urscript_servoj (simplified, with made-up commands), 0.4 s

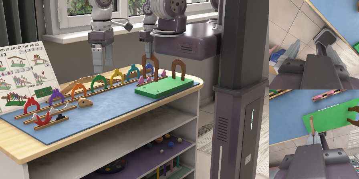R joints -29 24 31 108 -3 17 38, 345 -30 934, 0 -1 -100, -10 -99 1, 5. L joints 73 5 29 125 0 21 -44, 137 439 1007, 0 -1 -100, 49 -87 1, 94. Torso joints 778. Base. Camera -696 1147 1280, 66 -68 -31, -72 -69 -2
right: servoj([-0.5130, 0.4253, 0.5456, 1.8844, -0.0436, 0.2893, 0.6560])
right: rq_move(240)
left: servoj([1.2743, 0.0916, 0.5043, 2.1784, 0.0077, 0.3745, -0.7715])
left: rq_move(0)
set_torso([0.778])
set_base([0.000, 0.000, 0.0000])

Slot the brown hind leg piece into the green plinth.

right: servoj([-0.5734, 0.5050, 0.5946, 1.8523, -0.0134, 0.1949, 0.5922])
right: rq_move(254)
left: servoj([1.2752, 0.0906, 0.5044, 2.1795, 0.0104, 0.3746, -0.7750])
set_base([0.000, 0.000, 0.0004])
